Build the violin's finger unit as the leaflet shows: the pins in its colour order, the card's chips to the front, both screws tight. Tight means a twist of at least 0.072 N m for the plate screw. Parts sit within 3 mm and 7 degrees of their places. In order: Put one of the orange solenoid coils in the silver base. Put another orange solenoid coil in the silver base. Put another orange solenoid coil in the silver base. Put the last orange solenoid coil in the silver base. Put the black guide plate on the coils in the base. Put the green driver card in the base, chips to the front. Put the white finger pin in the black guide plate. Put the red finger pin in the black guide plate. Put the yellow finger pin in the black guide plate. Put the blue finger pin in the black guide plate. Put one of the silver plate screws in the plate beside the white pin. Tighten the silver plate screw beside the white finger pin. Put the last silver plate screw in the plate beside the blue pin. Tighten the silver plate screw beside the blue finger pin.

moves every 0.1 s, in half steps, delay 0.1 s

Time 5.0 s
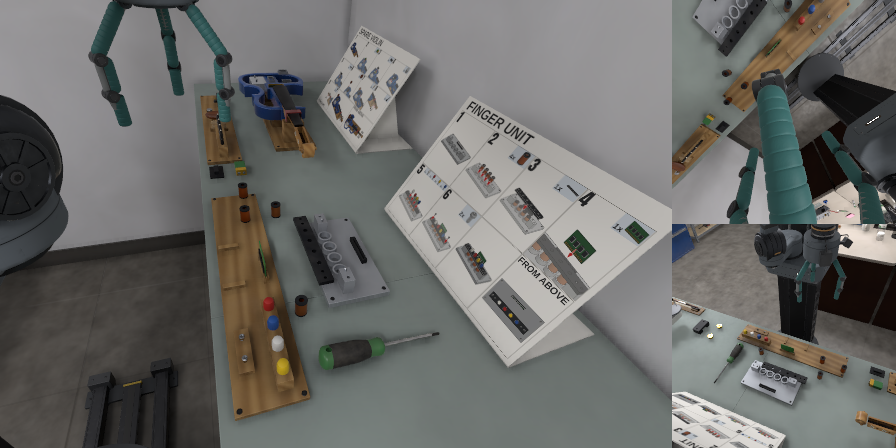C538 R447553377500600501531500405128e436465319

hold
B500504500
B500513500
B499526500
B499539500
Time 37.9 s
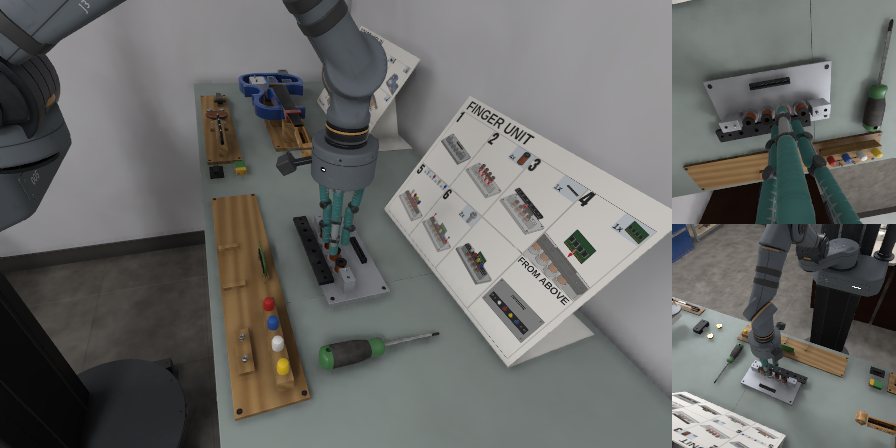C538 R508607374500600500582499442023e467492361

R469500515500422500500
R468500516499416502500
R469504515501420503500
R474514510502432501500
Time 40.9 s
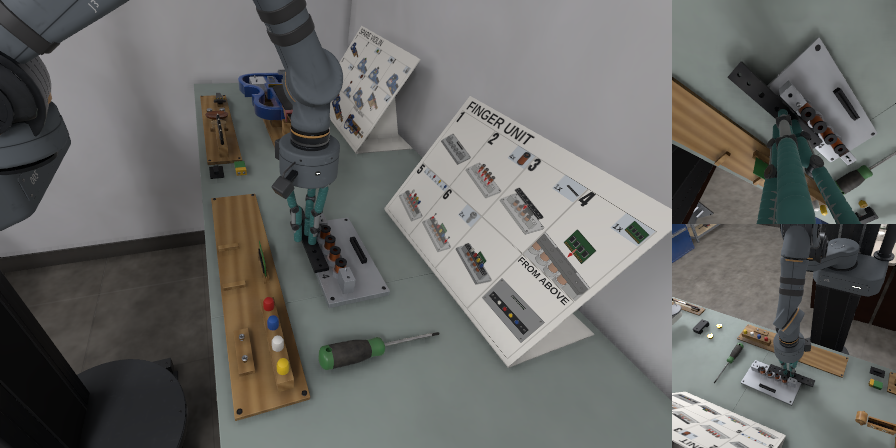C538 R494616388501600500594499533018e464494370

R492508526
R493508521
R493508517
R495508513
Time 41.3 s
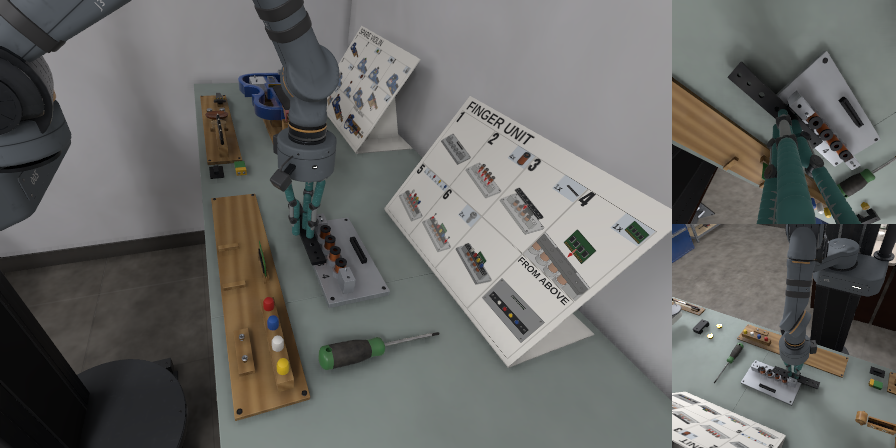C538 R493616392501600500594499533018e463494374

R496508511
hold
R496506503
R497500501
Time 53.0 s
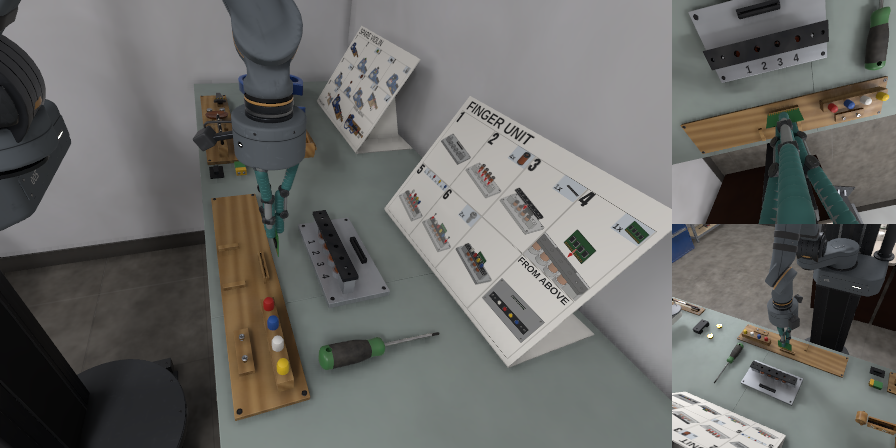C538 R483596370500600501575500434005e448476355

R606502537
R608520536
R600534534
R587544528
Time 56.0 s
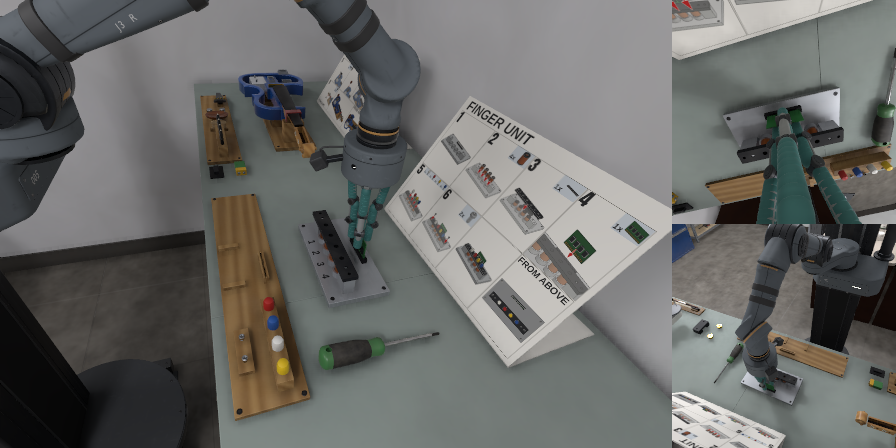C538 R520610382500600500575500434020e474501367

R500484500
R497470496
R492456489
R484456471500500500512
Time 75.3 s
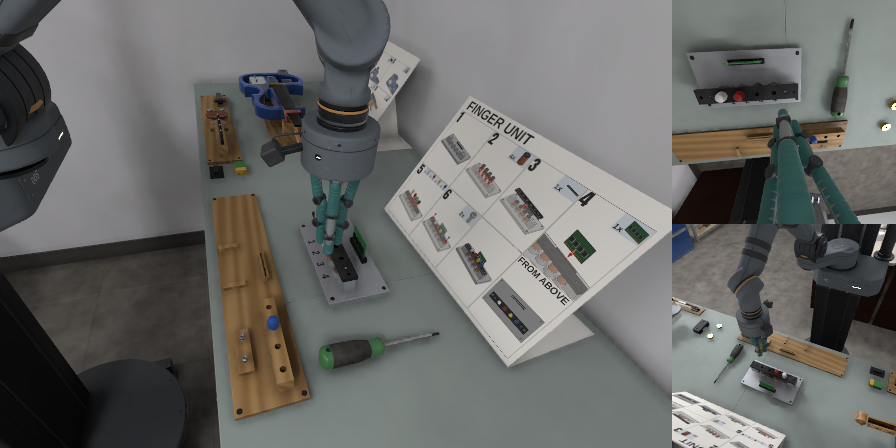C538 R505595363499600500585500448015e460484352

R515526547
R509522525
R504514509
hold
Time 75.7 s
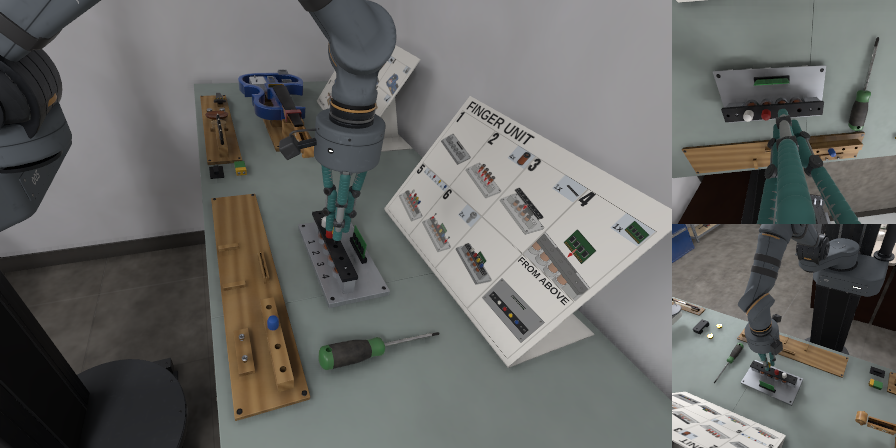C538 R509600374500600500585500448015e465489360

R498502499500500500500
hold
hold
hold
R499502497
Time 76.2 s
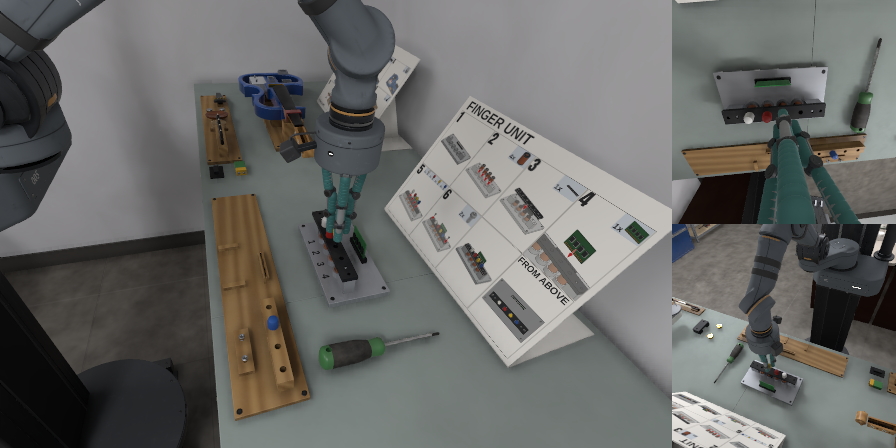C538 R509601374500600500585500448015e465489360

R497506496
R497516496
R498526499
R500526500
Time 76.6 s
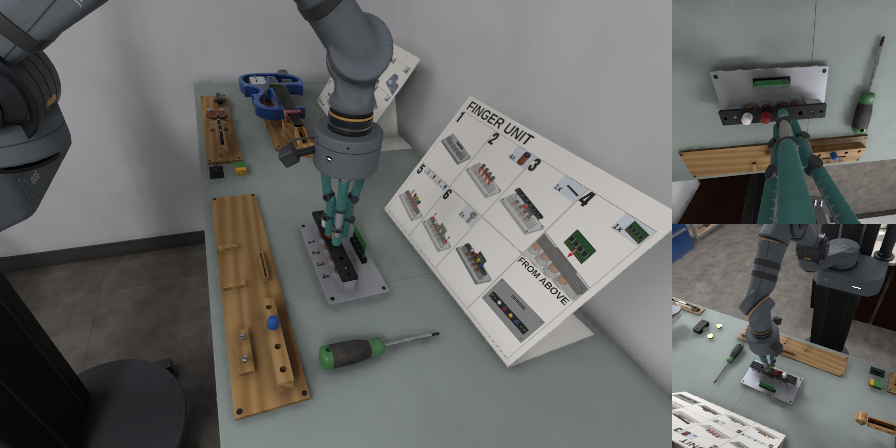C538 R508603374500600500585500448015e465490360

R500522500
R501514498
R501508498
R500504500
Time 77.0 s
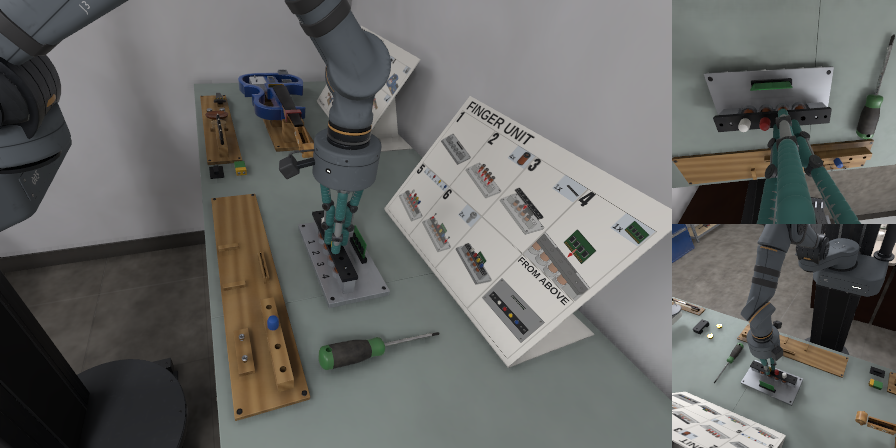C538 R509607374500600500585500448015e467492360

hold
hold
R500502500500500500510
R500502500500500500508
hold
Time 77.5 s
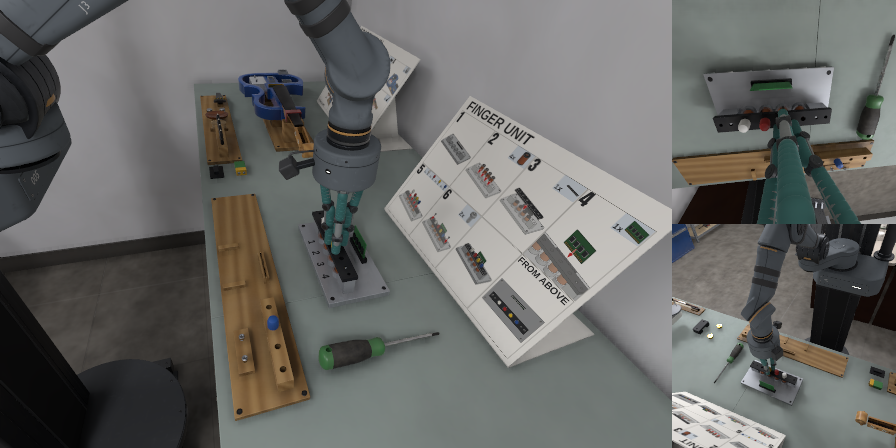C538 R509608374500600500585500448016e467492360

hold
R500496500
R500486500
R497470496
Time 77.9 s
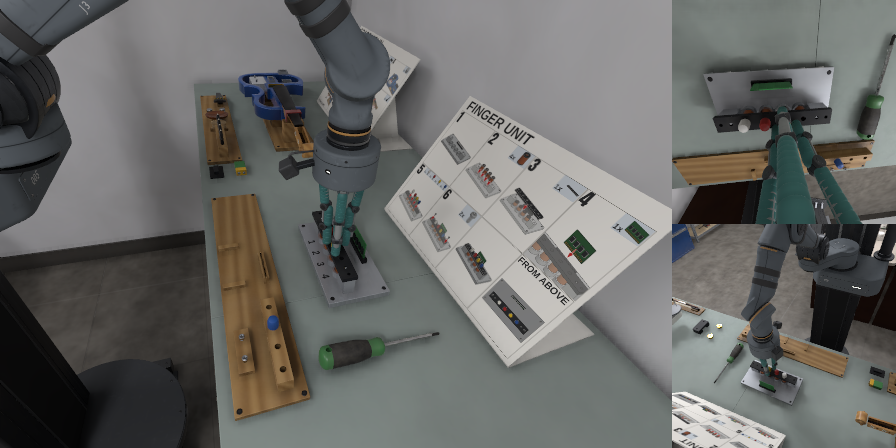C538 R509607374500600500585500448024e467492360

R495454493
R488452477500500500508
R477464459
R467480440
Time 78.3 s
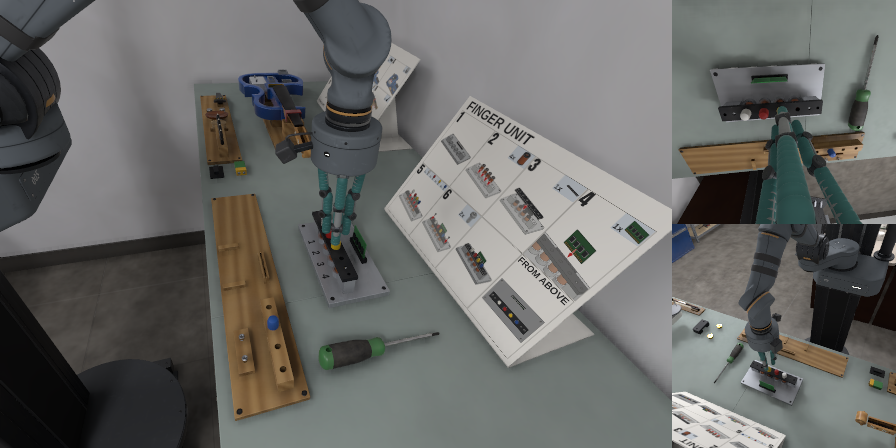C538 R507599371501600500585499448024e463487358

R457492421
R448500409
R444506404
R448514409
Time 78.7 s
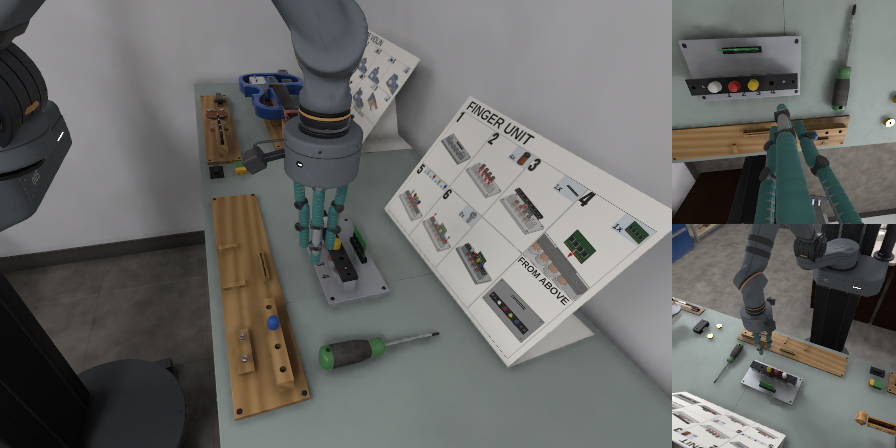C538 R498596355501600500585499448032e456481347

R453524416
R461534430
R471536449499500502500
R482532467
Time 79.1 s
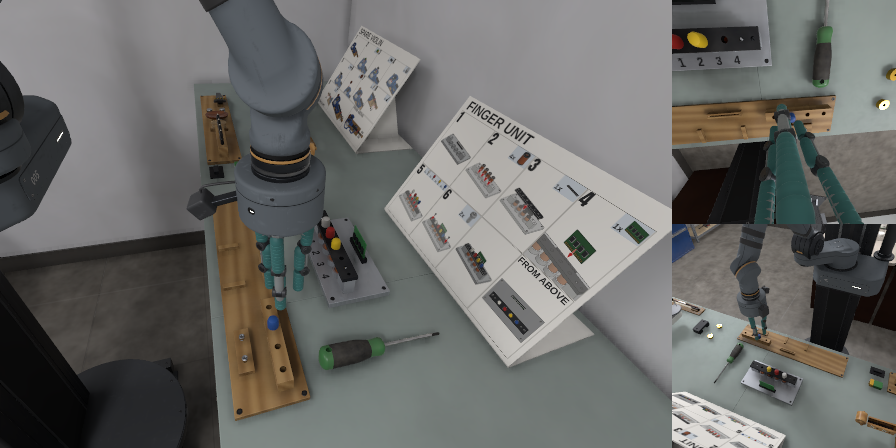C538 R488601337501600500585500448032e452480335

R492520486
R497510496
R500504500
hold
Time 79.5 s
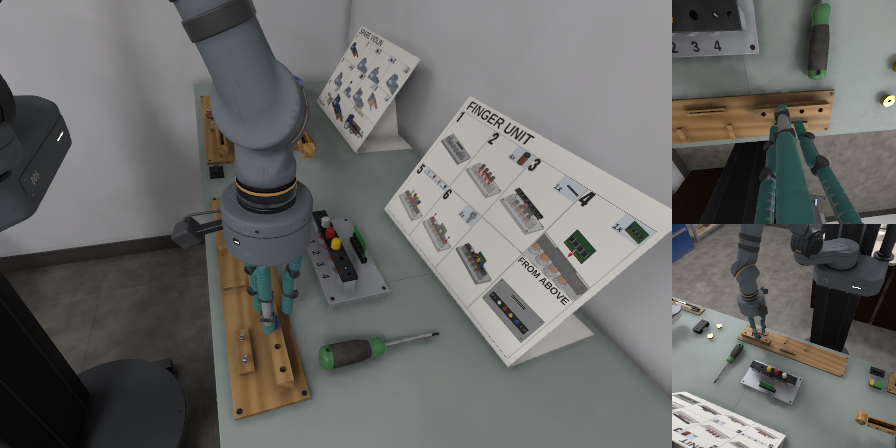C538 R486606332500600500586500448032e454482332

hold
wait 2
R501504503500500500497
R503510504
R503520502
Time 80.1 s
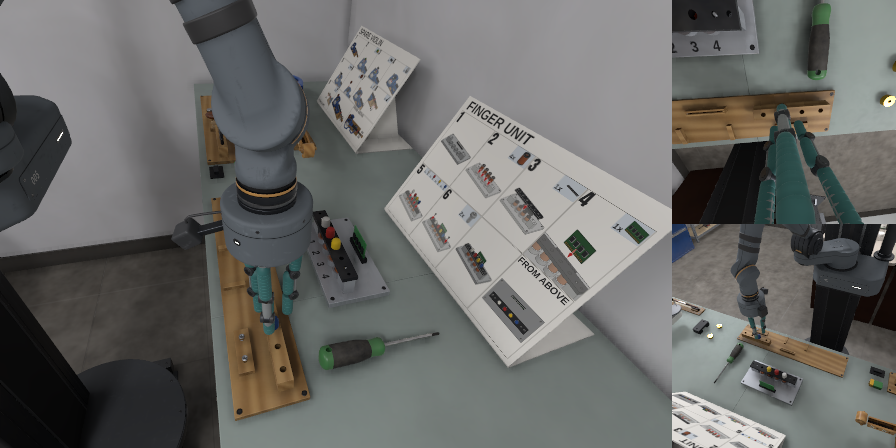C538 R486607333500600500586500448031e454482332

R502528501
R500524500
R500516500500500500480
hold
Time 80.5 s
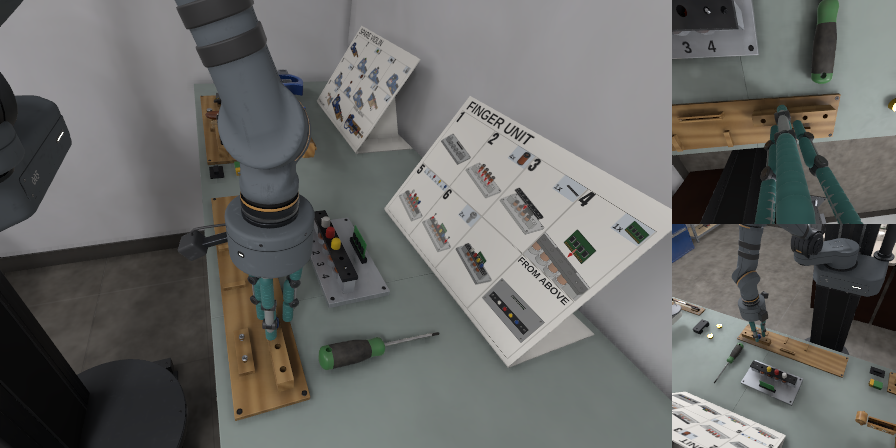C538 R486612333500600500586500448029e458485332

R500502500
hold
hold
hold
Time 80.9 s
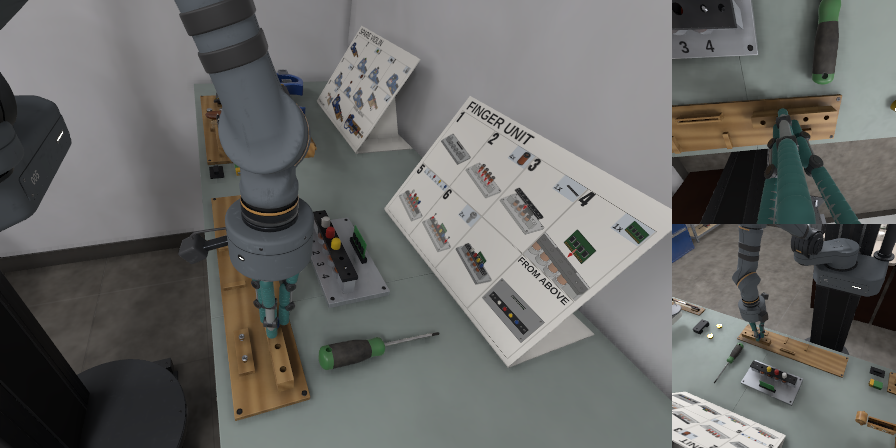C538 R486613333500600500585500448016e458486332

R500498500
R500488500
R500474500
R503452506
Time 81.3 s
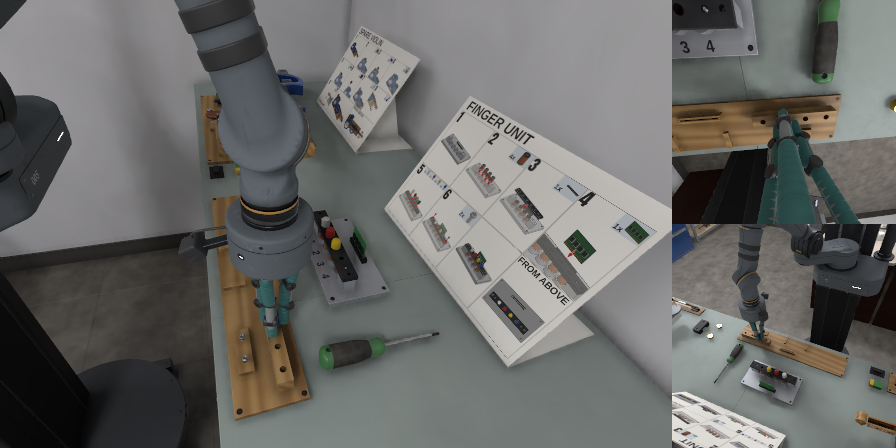C538 R486612333500600500585500448015e458485332

R510434515
R527434534
R541448553
R559470575
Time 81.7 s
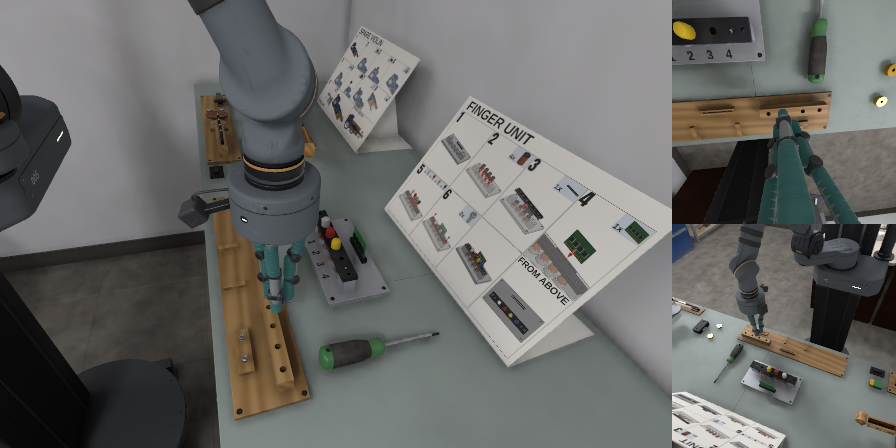C538 R489599336500600500585500448015e451479335

R569488589
R571500595
R567506588
R554516572
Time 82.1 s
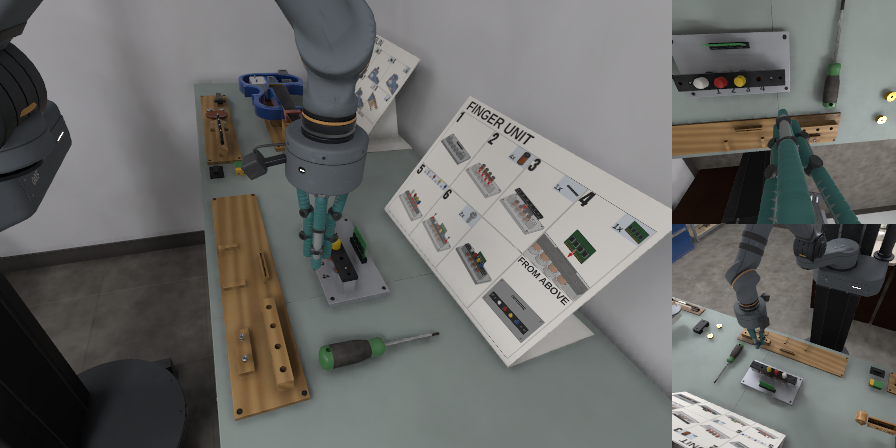C538 R502595354499600500585501448015e458482347

R539526549
R522524526
R508516509
R502508501
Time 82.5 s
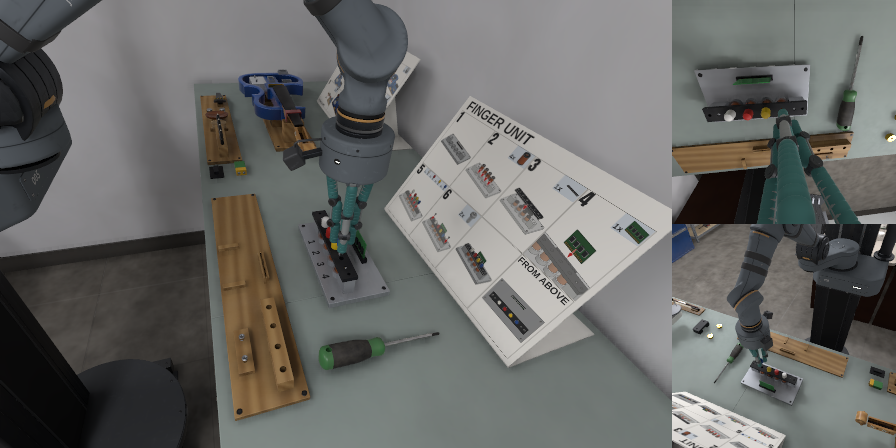C538 R511600366499600499585500448015e466489356

hold
hold
hold
hold
R500502500
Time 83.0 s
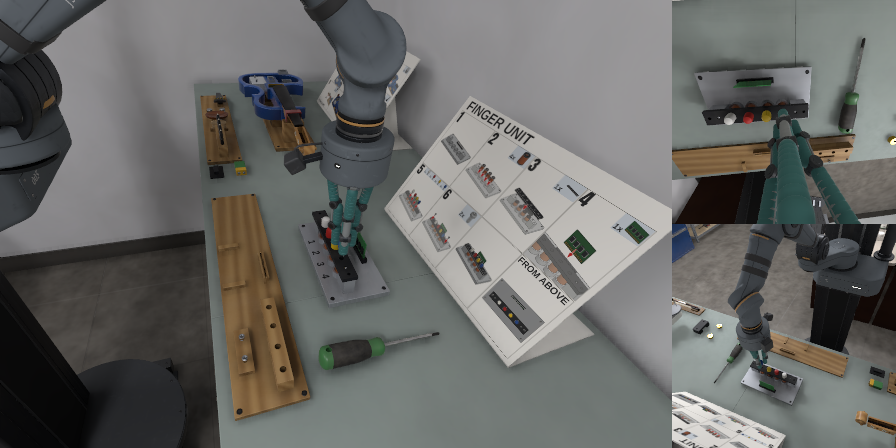C538 R511601366500600500585500448015e466490355

R500506500
R500516500
R500526500e506516497
R500526500
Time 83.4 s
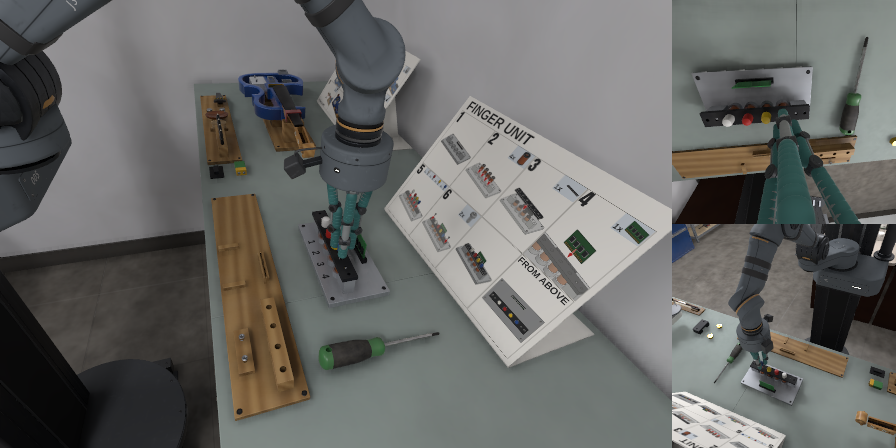C538 R511603366500600500586500448015e467490356

R500522500
R500514500
R500510500
R500504500
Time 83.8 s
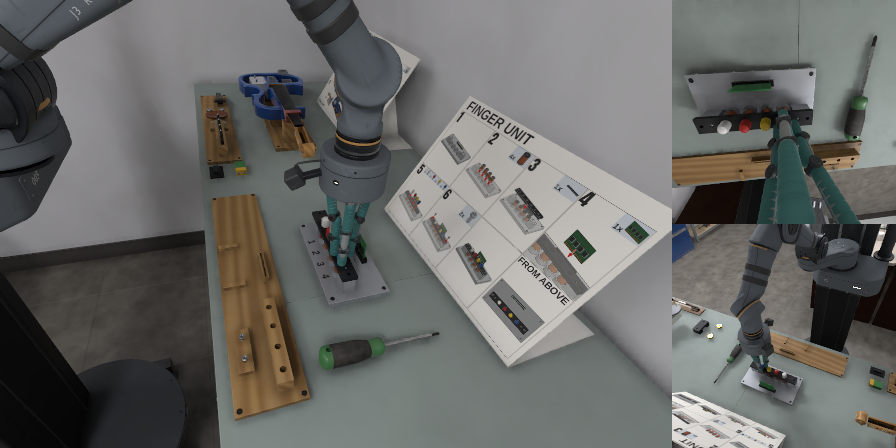C538 R511608366500600500585500448015e468493355

hold
hold
R500502500500498500510
R500502500500498500508
hold
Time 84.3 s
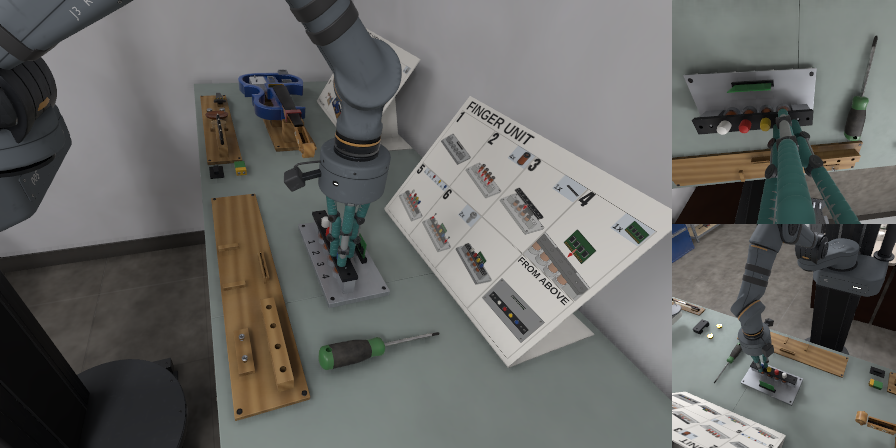C538 R511608366500600500586500449017e469494355

hold
R500496500
R500484500
R497468496
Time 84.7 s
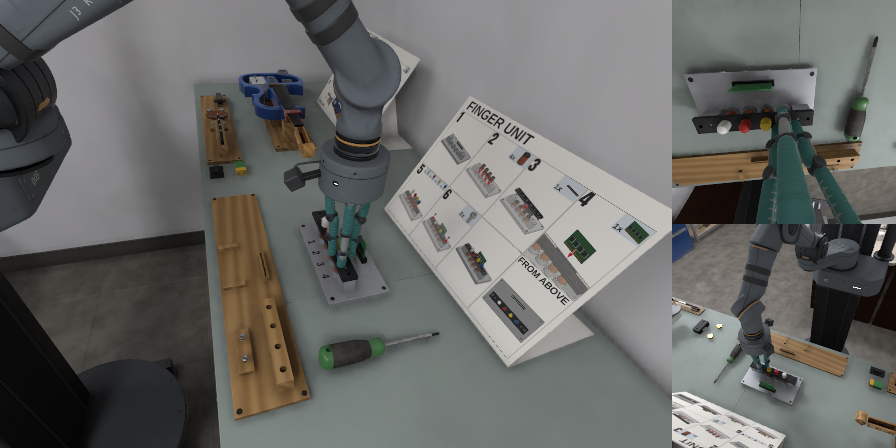C538 R511607366500600500586500449024e468493356

R492452491500498500500
R480452479500494500496
R465466464500488500500
R448484446499482502500
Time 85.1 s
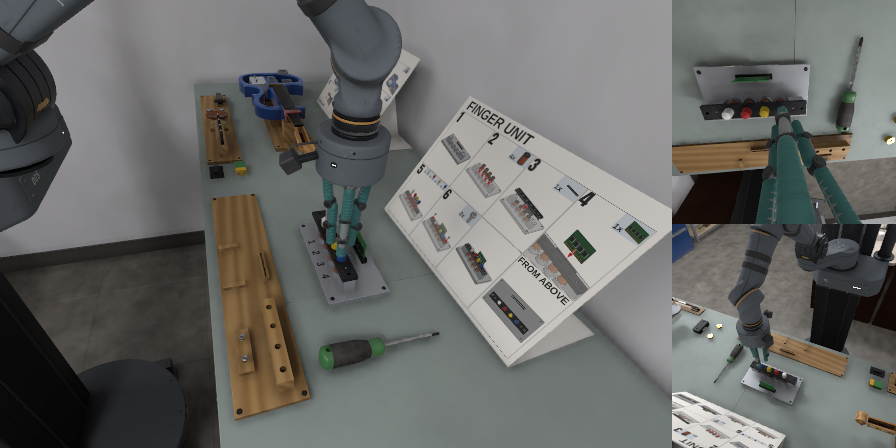C538 R509599364501600500587500451022e463487353

R430500429499476502500
R418516417500472500500
R414528412502472501500
R418538417501472503500
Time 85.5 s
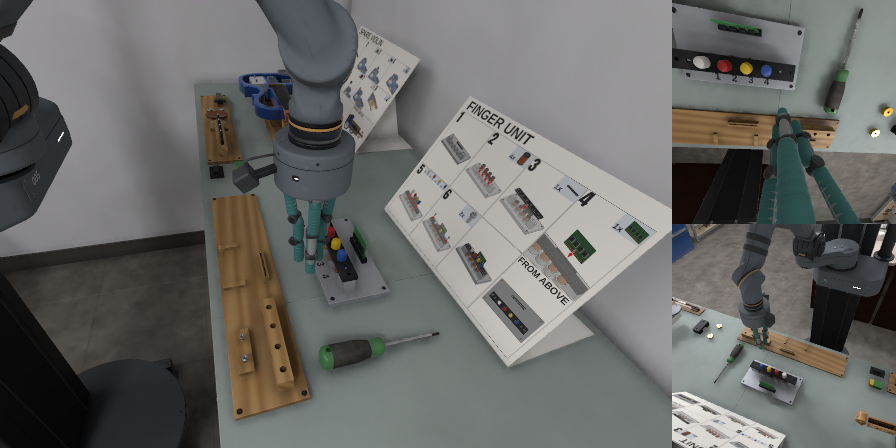C538 R495598350501600500594499466020e454481343

R426548424499474502500
R439550438499480502500
R455546454499486502500
R473534471499490502500
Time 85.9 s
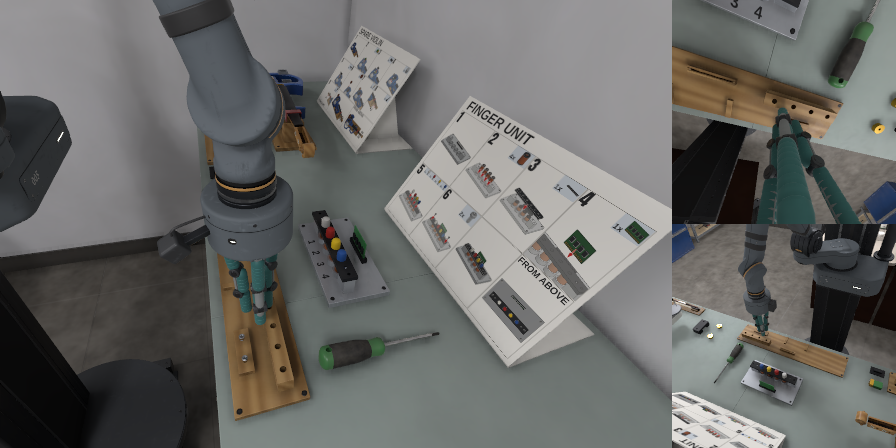C538 R479608333501600500599499485020e451481332

R486522488
R495512497
R498504499500500500500
hold
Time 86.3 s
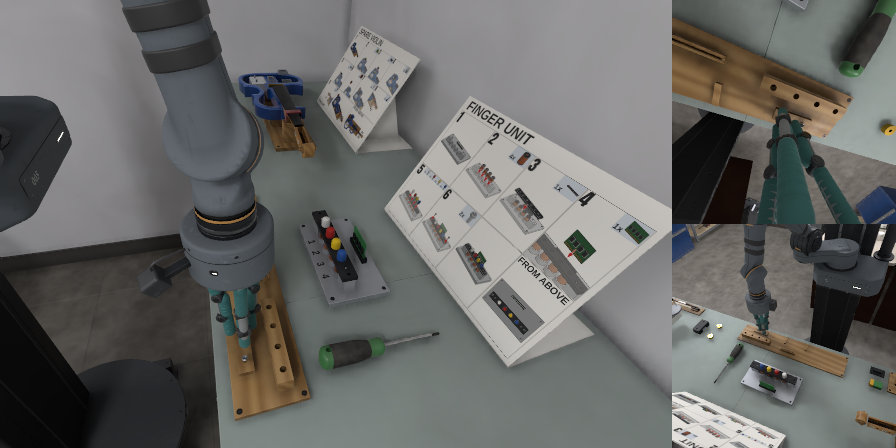C538 R475613329500600500599500489020e453484329

R500500500
hold
hold
hold
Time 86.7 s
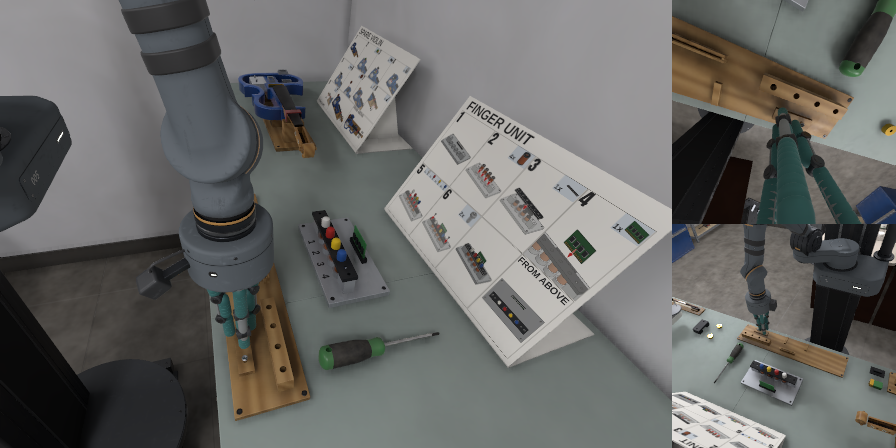C538 R475614329500600500599500490020e453484329

hold
R499504502
R501508503
R501510503
R500512500
